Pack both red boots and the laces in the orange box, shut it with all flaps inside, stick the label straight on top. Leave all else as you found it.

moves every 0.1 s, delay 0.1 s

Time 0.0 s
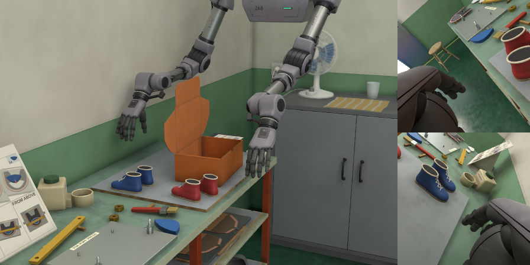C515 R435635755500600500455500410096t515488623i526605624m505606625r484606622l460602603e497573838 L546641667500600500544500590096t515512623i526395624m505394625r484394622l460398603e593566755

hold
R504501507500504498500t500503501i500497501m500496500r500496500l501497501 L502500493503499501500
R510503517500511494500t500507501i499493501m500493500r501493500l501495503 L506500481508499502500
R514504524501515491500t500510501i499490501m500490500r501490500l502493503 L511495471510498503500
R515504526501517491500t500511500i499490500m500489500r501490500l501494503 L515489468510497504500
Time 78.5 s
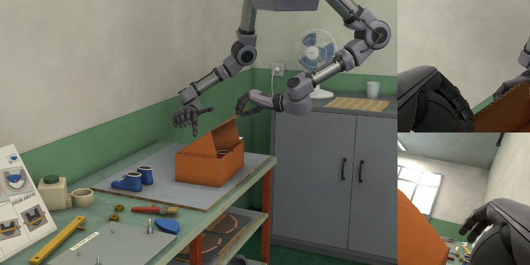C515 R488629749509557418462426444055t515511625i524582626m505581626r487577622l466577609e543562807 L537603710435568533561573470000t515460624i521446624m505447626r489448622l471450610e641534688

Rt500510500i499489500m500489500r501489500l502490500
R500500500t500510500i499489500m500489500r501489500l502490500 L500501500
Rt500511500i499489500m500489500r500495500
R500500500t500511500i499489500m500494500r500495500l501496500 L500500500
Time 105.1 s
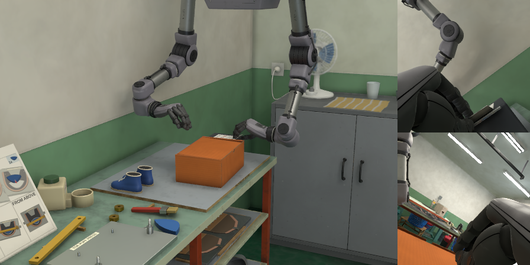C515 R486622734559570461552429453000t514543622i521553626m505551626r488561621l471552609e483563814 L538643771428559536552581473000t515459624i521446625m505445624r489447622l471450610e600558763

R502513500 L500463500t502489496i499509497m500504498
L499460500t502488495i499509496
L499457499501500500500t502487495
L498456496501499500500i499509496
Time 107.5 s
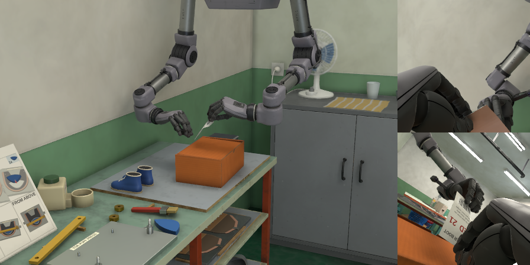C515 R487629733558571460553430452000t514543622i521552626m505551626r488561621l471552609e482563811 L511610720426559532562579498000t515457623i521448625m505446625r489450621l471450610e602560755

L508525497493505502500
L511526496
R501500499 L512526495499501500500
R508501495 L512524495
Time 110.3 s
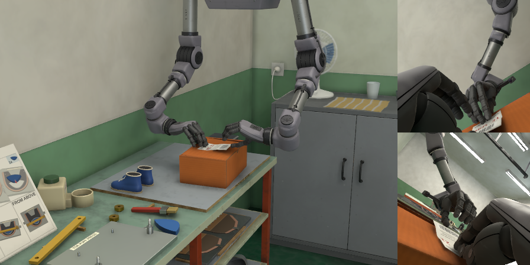C515 R501638725560569460552428454000t515553621i521558628m505559629r488561621l472548609e488564799 L526630713425559531558580486025t515475623i522435625m505435625r488436622l468435610e602562737

hold
L499500502
hold
hold
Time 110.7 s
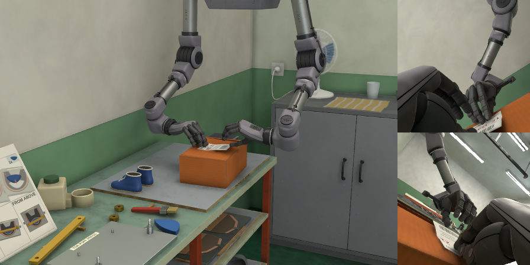C515 R501638725560569460552428454000t515553621i521558628m505559629r488561621l472548609e488564799 L526630713426559531558580486021t515471624i522435625m505435625r488435622l468434610e602562737

hold
R499495503 L498498504499501496500t500498500i500504500m500503500r500504500l501504500
R503485501 L497497507497502492500t500496500i500505500m500504500r500505500l501506500
R521487493501499500500t501497501i499491497m500494497l499503500 L496501509496502490500i499505500m500504500r500505500l501506500
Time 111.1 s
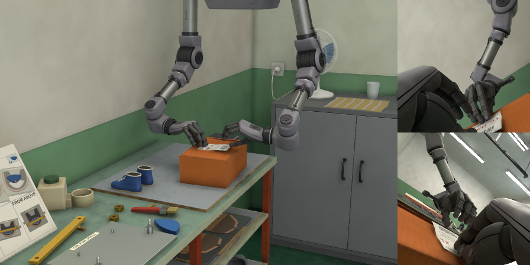C515 R500637725560570460552428454000t515553621i521558628m505558629r488561621l472548609e489565800 L525630713426560531558580485020t515471624i522435625m505435625r488435622l468434610e602562738

R538495483500497500500l499504500 L497507506496502491500t500496500i499506500m500504500r500506500l501506500
R531500485t501501500 L499507502498501494500t500497500i499506500m500504500r500506500l501506500
R511502495t501503499i499492497m500496498 L499506501t500497500i499506499m500504500r501506500l501506500
R500511501t501504499i499491497 L498515502t500496500i499506499m500504500r501506500l501505500
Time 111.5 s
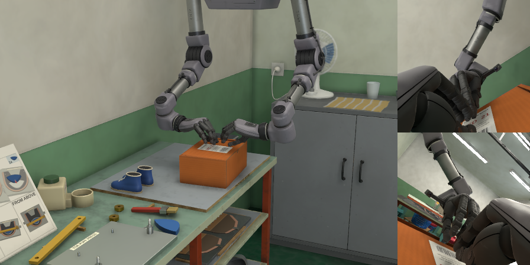C515 R511634722560570462554429454000t514547623i521555627m505552627r488561621l471551609e498564799 L524632716435570530568571480010t515467624i521442626m505441625r488442622l470442610e602561744

R499518500t501504498m500495497 L499524500i500504500m500504500
R499514499t501502499i499492497m500496497 L500518499t500496500m500505500
R499508501t500496501i499492498m500495498r500501500l501496500 L500510500t498503502m500505500
Rt501499500i499490497m500493498 Lm500501500
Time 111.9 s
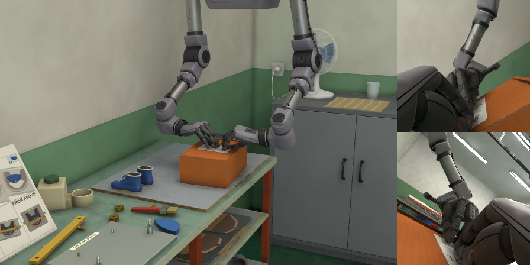C515 R512638721561570462554429455000t515550621i521556627m505555627r488561621l471552609e496564795 L525638716436570530568571480000t518453621i521444627m505446625r489449622l471448610e599562740

Rt501499501i499489497 Lt497505503m500500499
hold
L498506502t497507503i499507498m500501500r500501499
R499504502l500501500 L499504502t498508502i499509497l500502500
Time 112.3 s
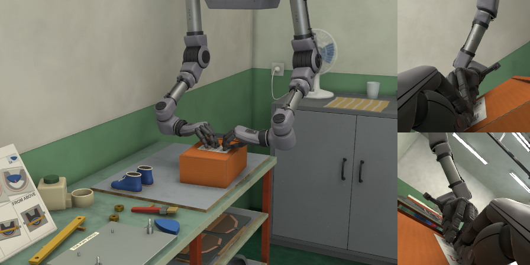C515 R512638721561569461554428455000t515551622i521557627m505555627r488562621l472548609e495564795 L525638716435570530568571480000t518451621i521442627m505446625r489448622l471448610e599562740

R496493503t501492502i500499500m500499499r500503500l499506501 L502492500t498513502i500504498m500497500r500496500l499496500
R491479506t500480503i501507499m500506498r499507501l496517501 L506478498t498521503i501493499m500489501r499491500l498490501
R487469509t500474502i501514499m500517499r499510501l496520501 L513469494t499523502i501484500m500486500r498479501l496480500
R483466511t500478501i502516499m500514500r499508500l496518499 L519466491i502483500m500488500r499484500l497485500
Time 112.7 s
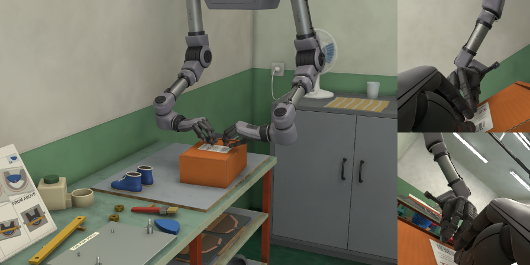C515 R509632723560571462554429454004t515538624i521558627m505557625r487567622l469559610e498564799 L526632715436571530568570480011t516466624i521441626m505439626r488442622l470441610e603562742

R479468513i501511499m500512500 L523467489i501490499m500491499r499489500
R475468516l499505499 L526468488l499495499
R474469517500500499500 L528469487m500497500r500498500
R475471516 L526472488
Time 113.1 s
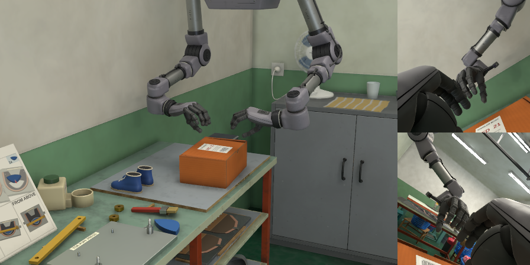C515 R500618729560571462555430454036t515521625i523572626m505572625r487573621l467573609e497563811 L537618711436571530569570480035t515478624i523428625m505428625r487428622l467428610e618556743

R485482509 L516483493
R494493503 L506494497
L500499499
hold
